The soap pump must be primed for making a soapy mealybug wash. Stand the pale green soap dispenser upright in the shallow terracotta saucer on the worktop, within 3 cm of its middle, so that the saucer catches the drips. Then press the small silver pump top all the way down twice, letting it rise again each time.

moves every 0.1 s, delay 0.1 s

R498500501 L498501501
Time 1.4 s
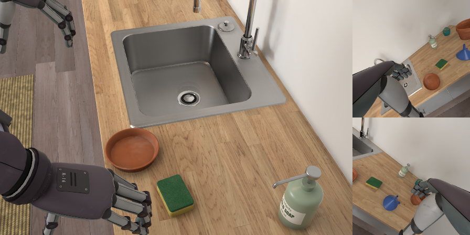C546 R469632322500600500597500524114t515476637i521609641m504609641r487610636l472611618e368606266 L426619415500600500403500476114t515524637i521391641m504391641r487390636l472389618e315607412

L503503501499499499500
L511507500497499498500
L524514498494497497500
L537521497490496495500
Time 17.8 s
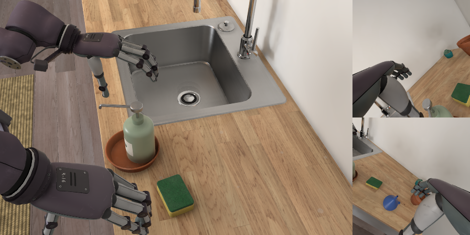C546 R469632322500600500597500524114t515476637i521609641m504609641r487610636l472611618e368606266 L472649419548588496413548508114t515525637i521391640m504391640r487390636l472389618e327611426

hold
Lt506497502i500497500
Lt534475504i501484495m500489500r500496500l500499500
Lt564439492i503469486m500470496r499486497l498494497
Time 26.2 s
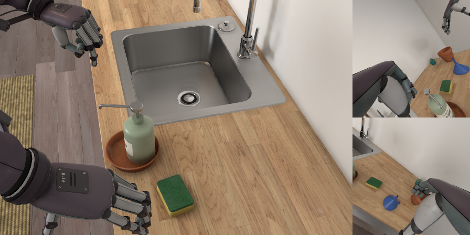C546 R469632322500600500597500524114t515476637i521609641m504609641r487610636l472611618e367606266 L451639428545587482419548533000t522453589i516457641m507465580r491467570l477469562e314629448

hold
hold
hold
hold
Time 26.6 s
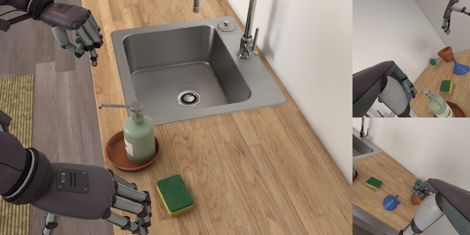C546 R469632322500600500597500524114t515476637i521609641m504609641r487610636l472611618e367606266 L451639428545588482419548533000t522453589i516457641m507465580r491467570l477469562e314629448

hold
hold
hold
hold
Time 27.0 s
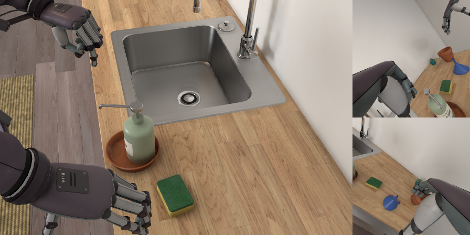C546 R469632322500600500597500524114t515476637i521609641m504609641r487610636l472611618e367606266 L451639428545588482419548533000t522453589i516457641m507465580r491467570l477469562e314629448

done
